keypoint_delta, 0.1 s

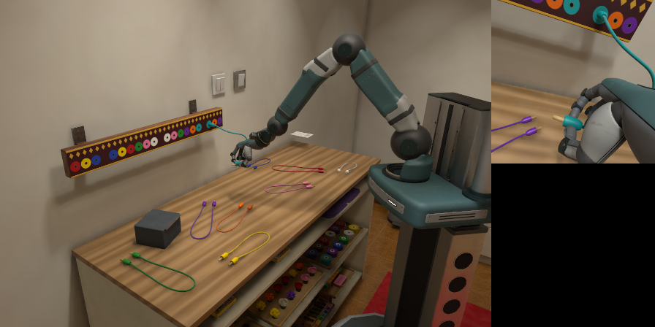R -33 535 1320, -36 91 -19, -55 -4 84, 3, tips 18 34 106, 22 58 108, 7 45 63. Base. Camera 1506, 0 37 93, 100 0 0

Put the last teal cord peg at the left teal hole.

R522469495466483496475485491t501509495i499489494m500500500 B500500500
